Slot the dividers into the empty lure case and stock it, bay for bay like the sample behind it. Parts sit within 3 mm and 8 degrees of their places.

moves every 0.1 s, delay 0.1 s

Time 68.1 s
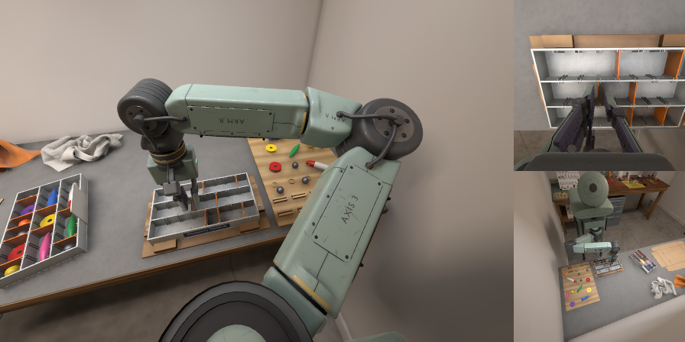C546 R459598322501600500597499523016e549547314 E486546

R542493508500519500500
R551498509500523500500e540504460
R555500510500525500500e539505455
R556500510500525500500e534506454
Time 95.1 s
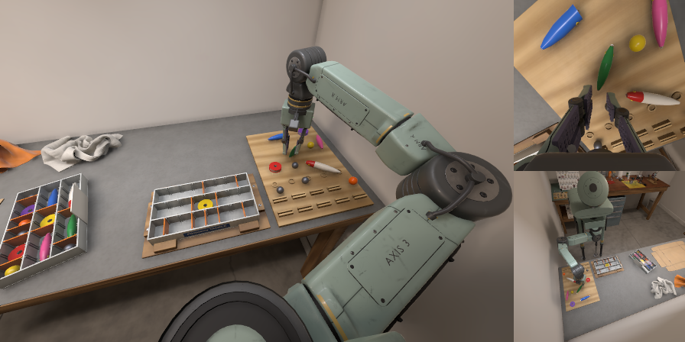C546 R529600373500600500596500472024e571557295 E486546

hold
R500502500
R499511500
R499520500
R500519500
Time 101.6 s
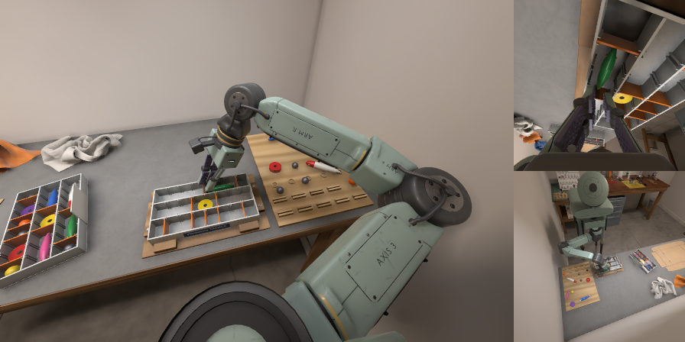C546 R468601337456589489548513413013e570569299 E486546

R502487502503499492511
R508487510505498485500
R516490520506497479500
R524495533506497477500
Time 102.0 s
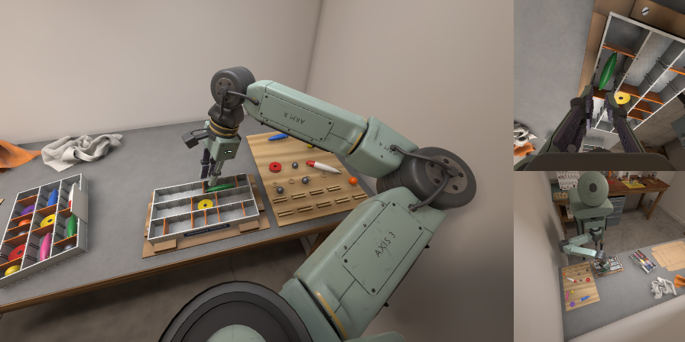C546 R470596340471595493552509415023e567560301 E486546

R532498545506498478500
R536500550505498484500
R537500552503498491500
R537501552502498496500
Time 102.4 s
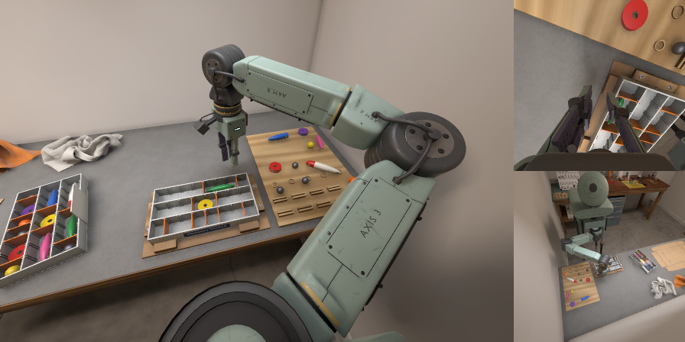C546 R484595359498600499556500417024e558548306 E486546

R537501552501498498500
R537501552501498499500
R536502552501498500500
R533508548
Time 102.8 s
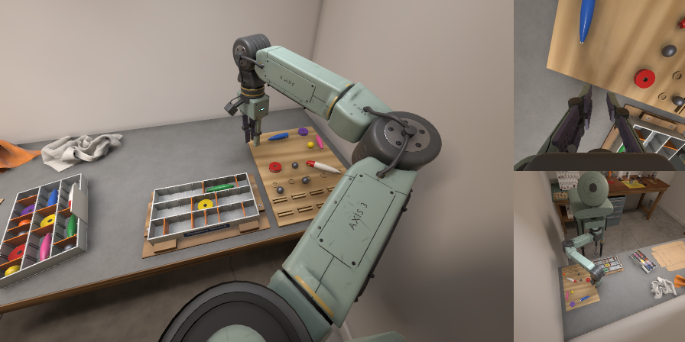C546 R500595381500600499558499419024e555551311 E486546

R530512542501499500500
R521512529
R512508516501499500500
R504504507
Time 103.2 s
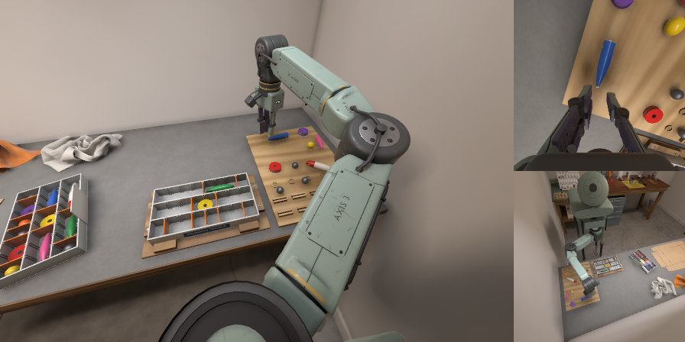C546 R510599396500600499559500419024e549554316 E486546

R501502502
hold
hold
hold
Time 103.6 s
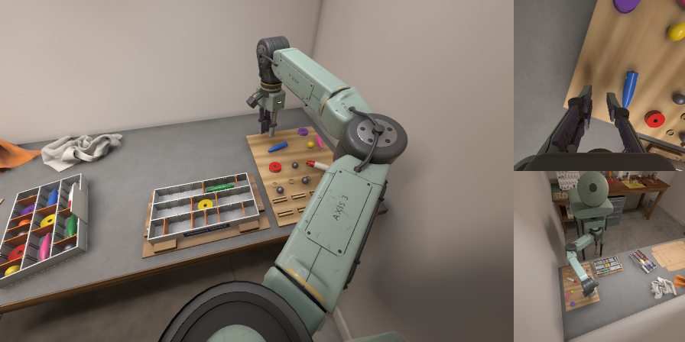C546 R511600397500600500560500420024e549555317 E486546

R500500495500499500500
R499500487500498500500
R499500475500496500500
R498500467500494500500
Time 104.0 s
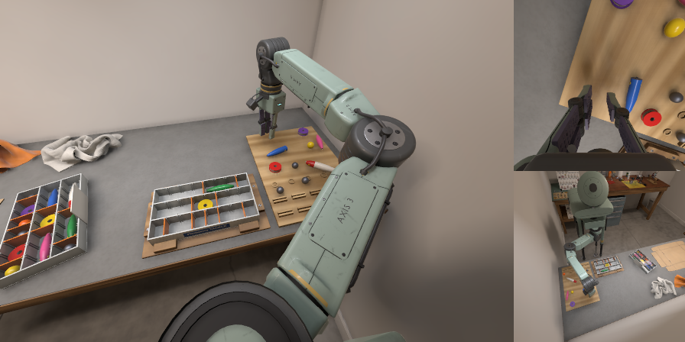C546 R511600393500600500562500421024e551555315 E486546

R499500472500495500500
R499500483
R499501492499499500500
hold
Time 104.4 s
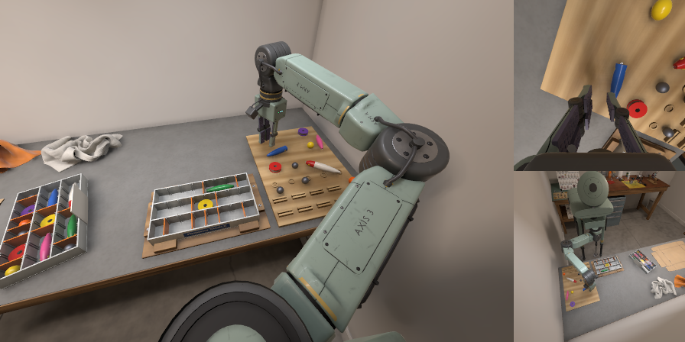C546 R510600383500600501566501425024e559554308 E486546

hold
hold
R499500497
R498500493500499500500
R497499486500498500500
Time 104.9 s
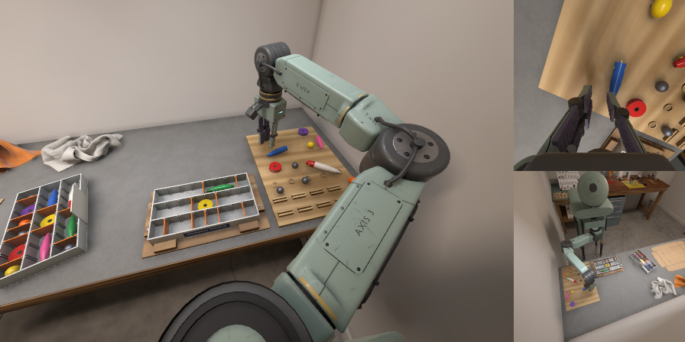C546 R510600383500600500566500425024e559555308 E486546

R496499481500498500500
R496500484500498500500
R497500490
hold
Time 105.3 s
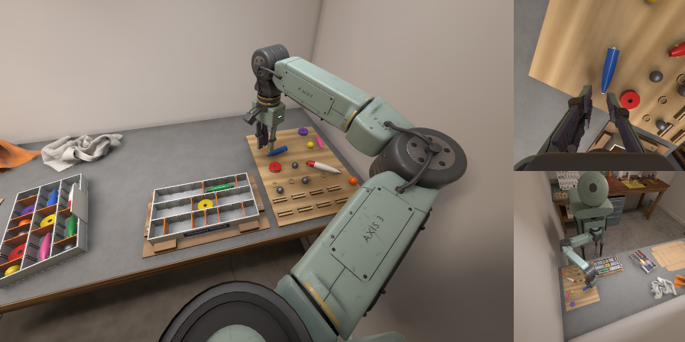C546 R509600376500600501568500427024e562554305 E486546

R500500499
hold
hold
R502505498500496500500
R503510497500494500500
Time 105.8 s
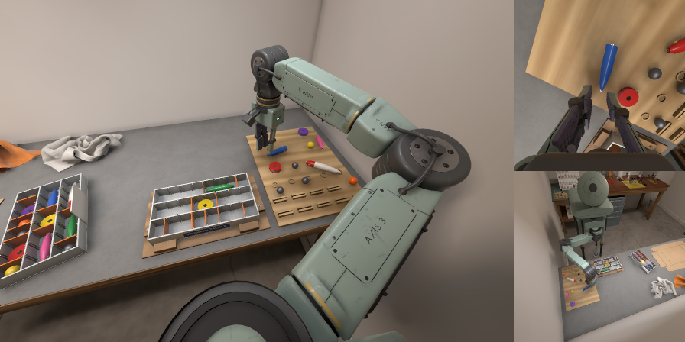C546 R508600375500600500569500428024e563554304 E486546

R503515498500495500500
R501516499
R500513499
R500509500
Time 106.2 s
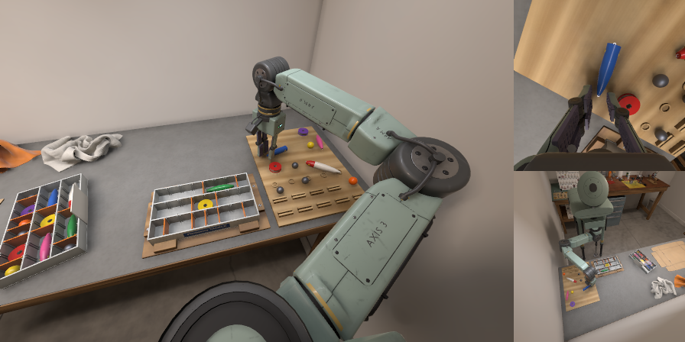C546 R509606374500600500573500432024e564557303 E486546

hold
hold
R500500500500500500482
hold
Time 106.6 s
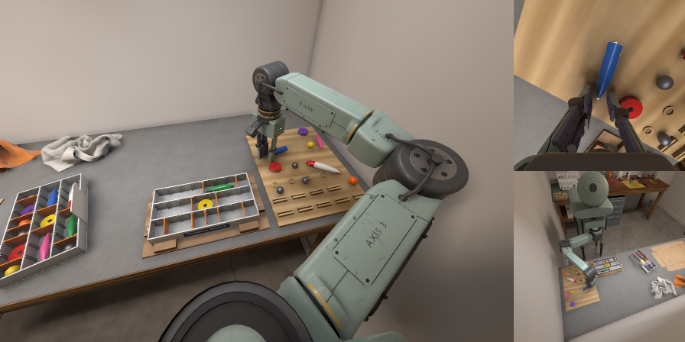C546 R509608374500600500573500432024e565558303 E486546

hold
hold
hold
hold
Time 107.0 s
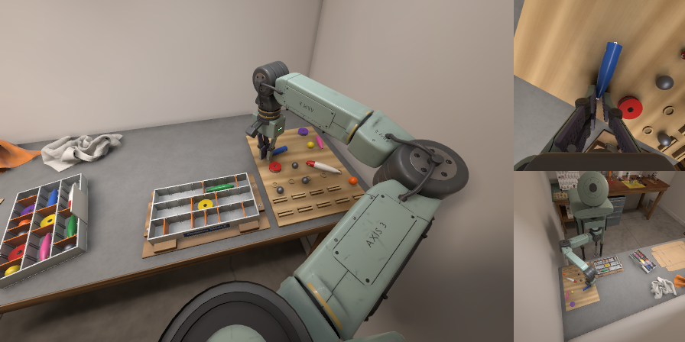C546 R509608374500600500573500432009e565558303 E486546

hold
hold
R500493500
R499485499
R497475497
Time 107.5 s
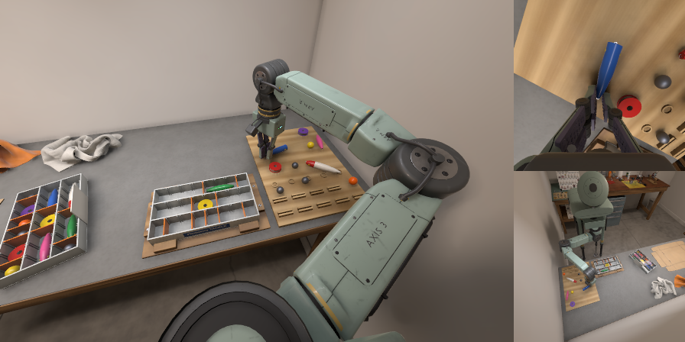C546 R509606374500600500573500432008e565558303 E486546

R493469495e494480499
R482474486500502500500
R471485476499504500500
R461493469499504500500
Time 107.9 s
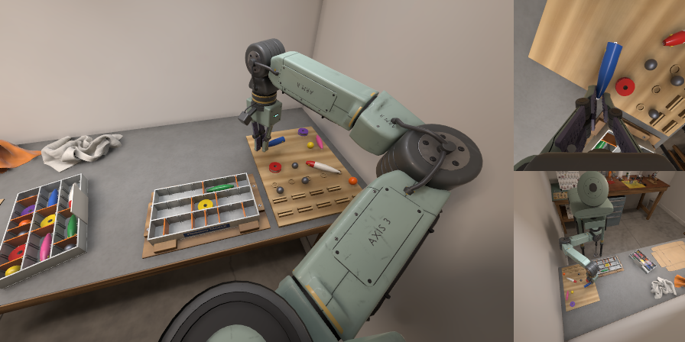C546 R503595369500600500572500430008e563551303 E486546

R457498466500505500500
R455500463500505500500
R453500462499505500500
R453500463499506500500
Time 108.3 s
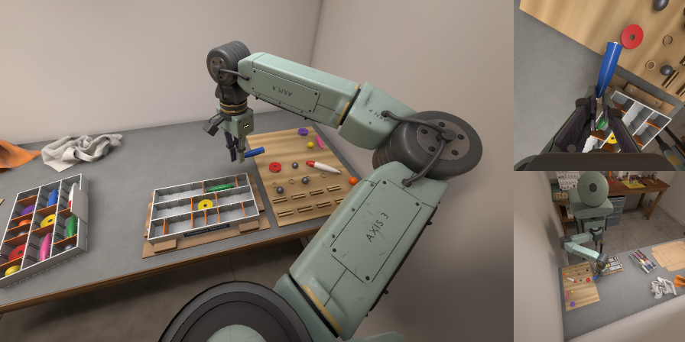C546 R482594352501600500566500425008e558545305 E486546

R453500463500506501500e482496515
R453500462500505501500e479502520
R454501463499505501500e475498520
R454501464499505500500e470501524
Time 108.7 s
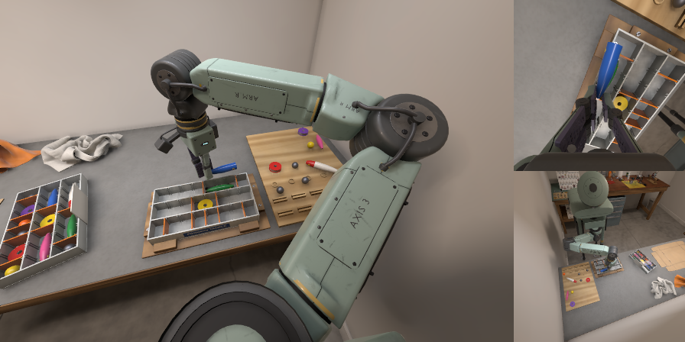C546 R465594338501600500561500420008e552544310 E486546

R453500463499505501500e466502525
R456500465499505503500e469501520
R459500468498505506500e473511520
R467503475497504510500e486522517
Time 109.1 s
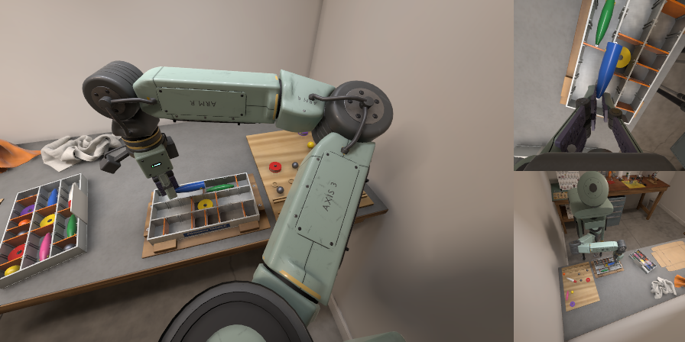C546 R445594322498600500554501416008e538543320 E486546

R479506485497503512500
R490507492497502509500
R497507497
hold
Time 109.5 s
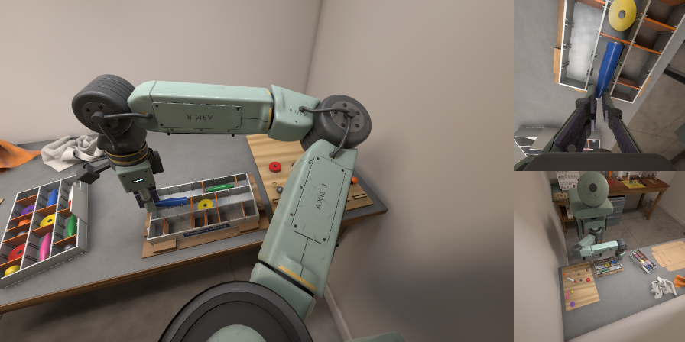C546 R437596316485599496550504414008e535550324 E486546

hold
hold
R501503502500500504500
R502505502499500508500
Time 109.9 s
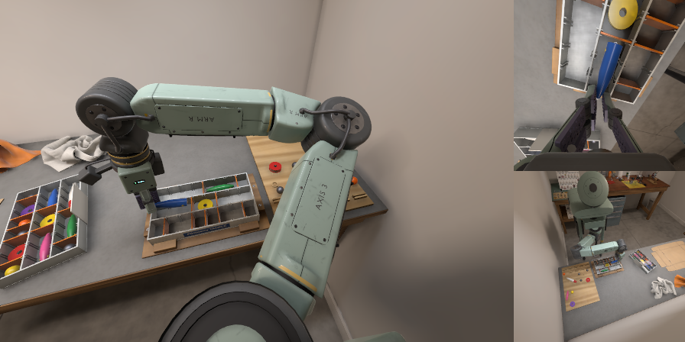C546 R437597316484599496550504414008e535551324 E486546

R503505501498500510500
R503505501497500511500
R502506501497500509500
R502505501498500507500
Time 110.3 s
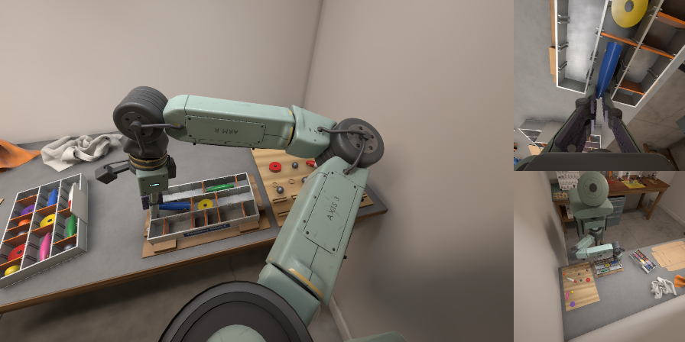C546 R438599317470595492549509413008e544560322 E486546

R502503500499500505500
R502502500499500503500
hold
hold
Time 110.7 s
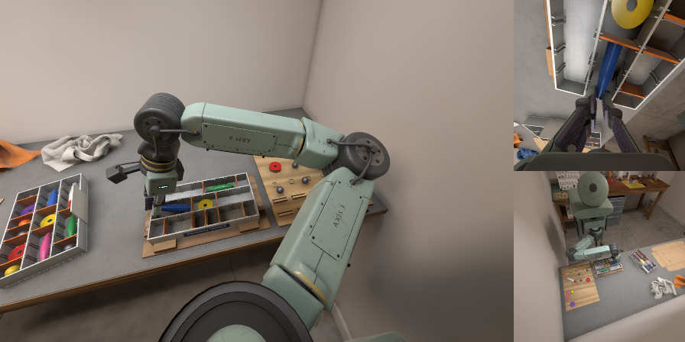C546 R439601317464593491549510413008e549567320 E486546

hold
R500500500500500500504
hold
hold
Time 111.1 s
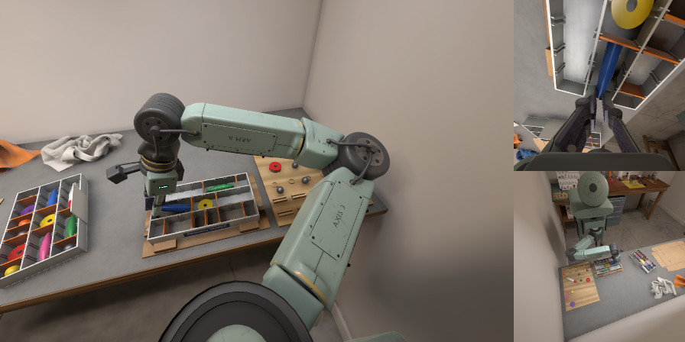C546 R439601317464593491549510413011e549567320 E486546

hold
hold
hold
hold
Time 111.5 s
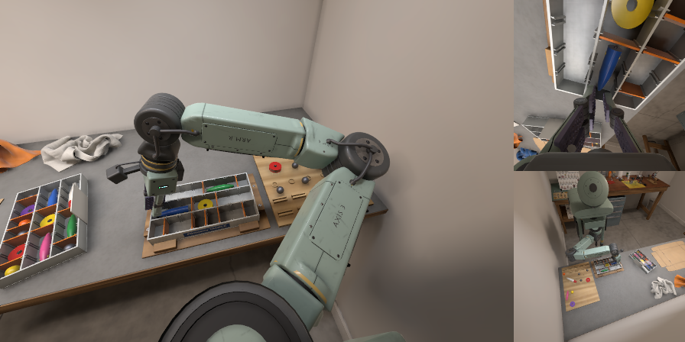C546 R439601317464593491549510413012e549567320 E486546

R501497501501500497500
R502494501502501493488
R506494502503506487500
R512497503504511481500
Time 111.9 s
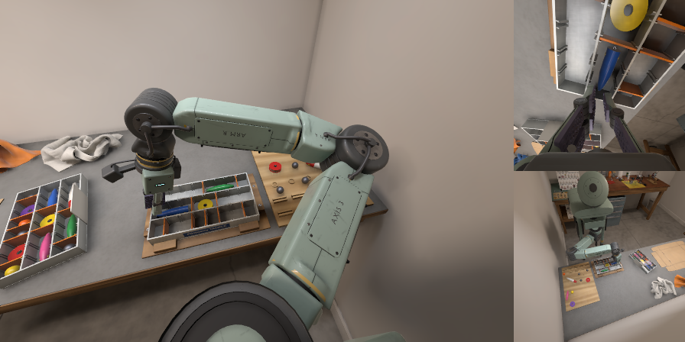C546 R440599317471595493548508413011e547563321 E486546

R516501504503515479500
R517503505502517482500
R513504504501513488500
R507503502500507495500
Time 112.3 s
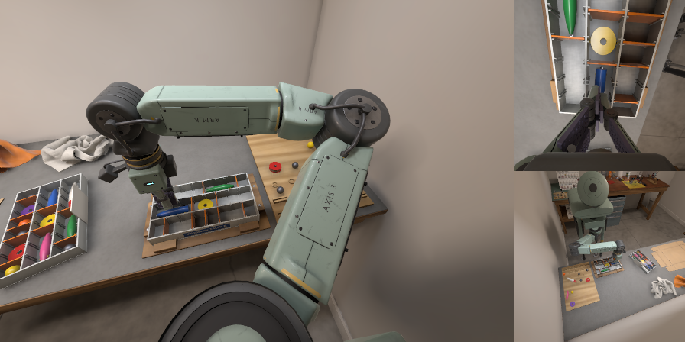C546 R446600319497600500529501404000e539546320 E486546

R502501501500503498500
hold
R500500500500500500500
hold
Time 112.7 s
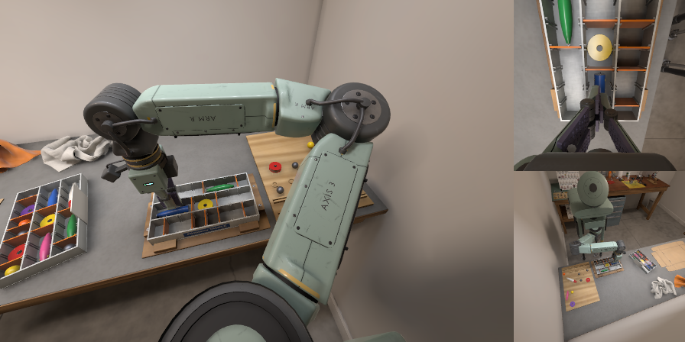C546 R447600319500600500525500403000e538544320 E486546

hold
hold
R500505499
R500509499
R500509500
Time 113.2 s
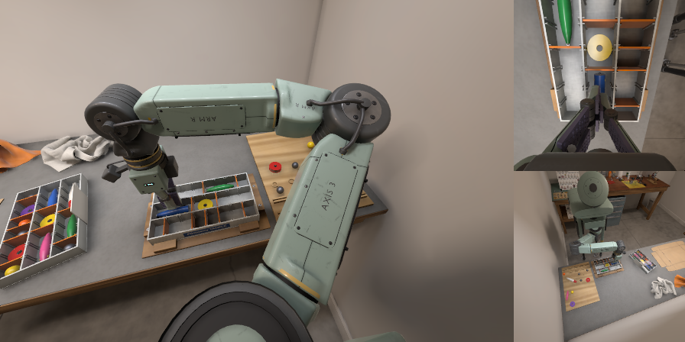C546 R447602319500600500525500403000e538545320 E486546

R500506500
R500504500
R500503500
hold
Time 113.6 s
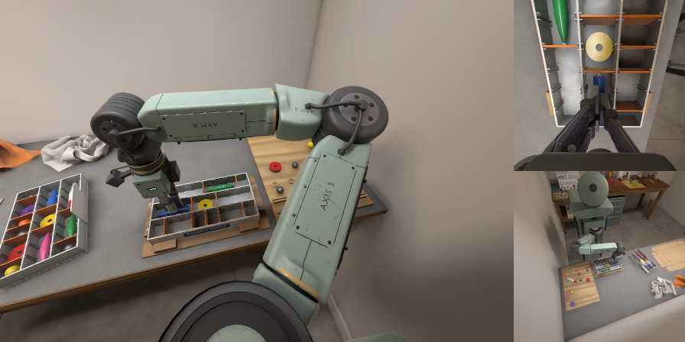C546 R447604319500600500525500403000e538545321 E486546

R501501501
R502501502
R503501502
hold
hold
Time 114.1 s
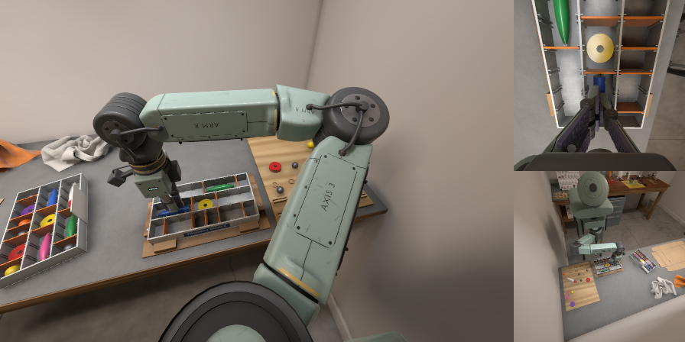C546 R448604320500600500525500403000e539546320 E486546

R501500500
R501499500
R500498500
hold
hold
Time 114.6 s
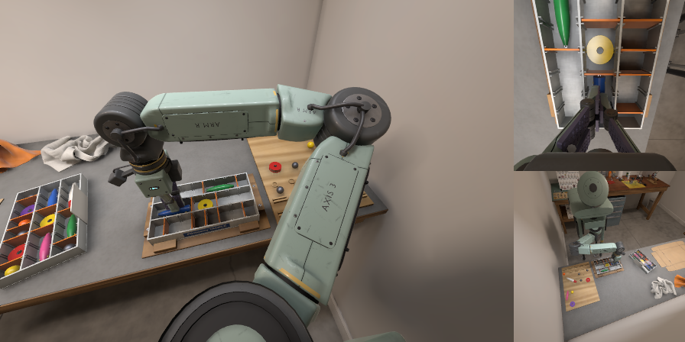C546 R448603320500600500525500403000e539545320 E486546

hold
R501493500
R503486501
R510485503
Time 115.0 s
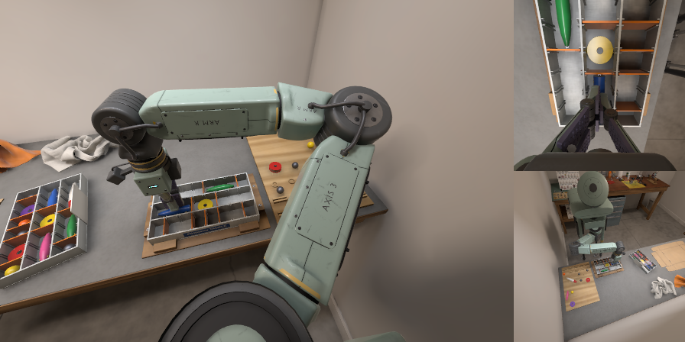C546 R449600320500600500525500403000e539544319 E486546

R516489504500500500534
R516494504
R512499503
R507500502
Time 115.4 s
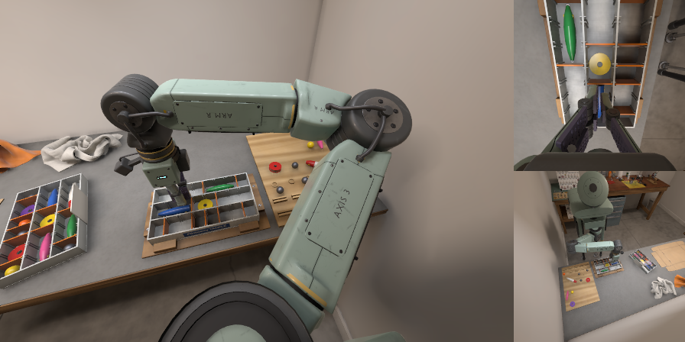C546 R454597321500600500525500403007e544545317 E486546

hold
hold
hold
hold
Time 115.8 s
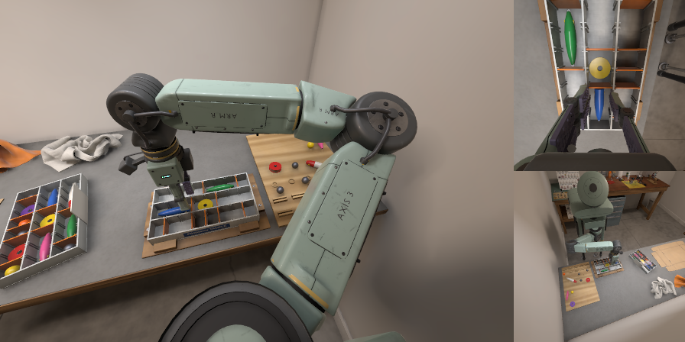C546 R456597322500600500525500403034e546545316 E486546

hold
R501497500500500500520
R504495502
R513495509
R523498516
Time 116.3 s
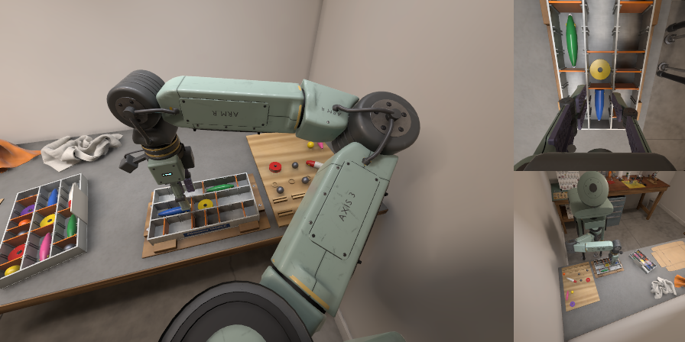C546 R457596322500600500525500403046e546545315 E486546

R536499525
R545500530
R548500531
R549500533e525510477
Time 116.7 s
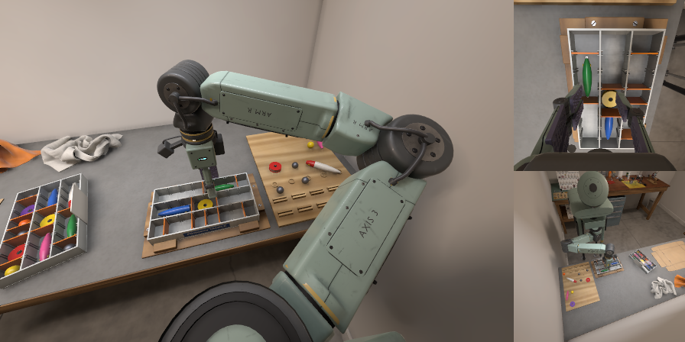C546 R474596334499600500525500403054e557550308 E486546

R549500533e521496473
R550500533e517496476
R550500533e514503482
R549502533
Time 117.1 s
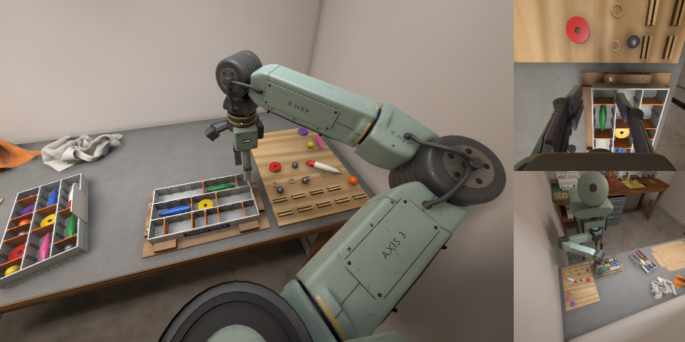C546 R495595348499600500525500403054e567552298 E486546

R545507531e508500488
R538511526e505494489
R527510518e503496493
R513506509
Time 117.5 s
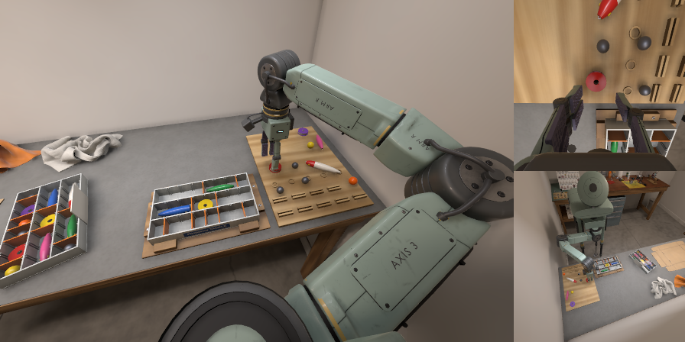C546 R513599360499600500525500403054e571553292 E486546

R505503504
hold
hold
hold
hold
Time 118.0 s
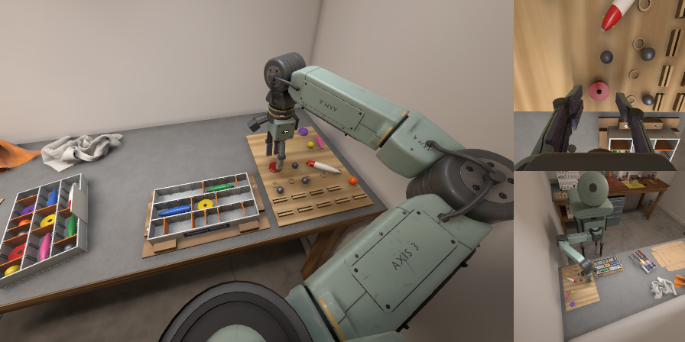C546 R516600362500600500525500403054e571554292 E486546

R500508500
R500516500
R500517500
R500511500
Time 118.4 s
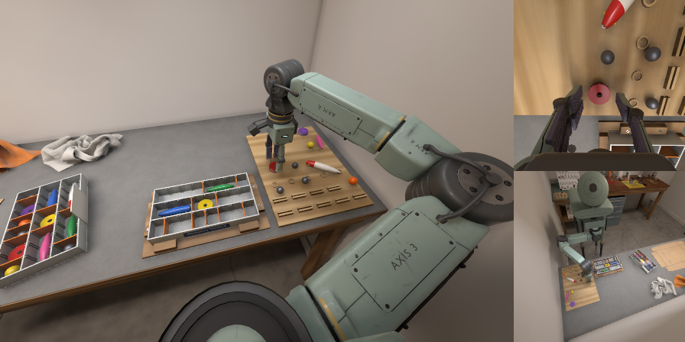C546 R516604362500600500525500403054e572555292 E486546

R500505500
hold
hold
R500500500500500500480
hold
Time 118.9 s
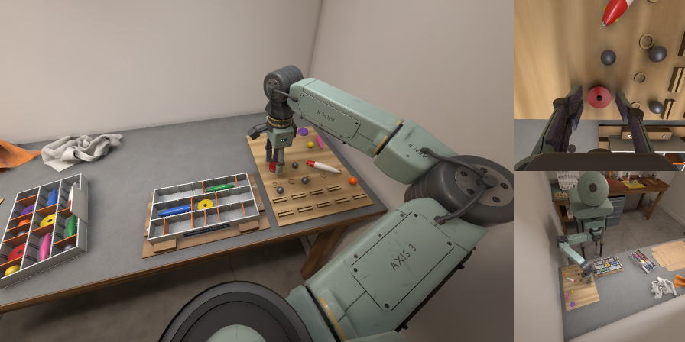C546 R516606362500600500525500403054e572557292 E486546

hold
hold
hold
hold
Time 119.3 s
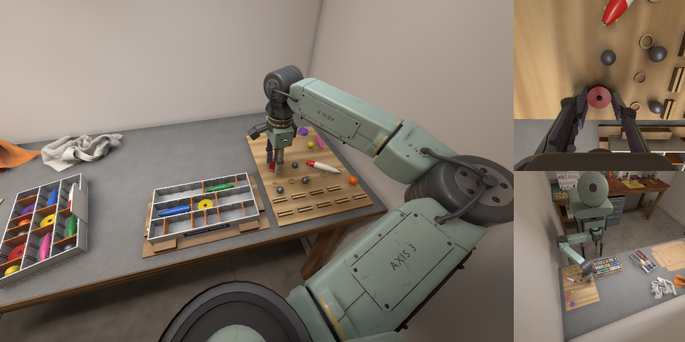C546 R516606362500600500525500403039e572557292 E486546

hold
hold
R500492500
R499484499
R497476496
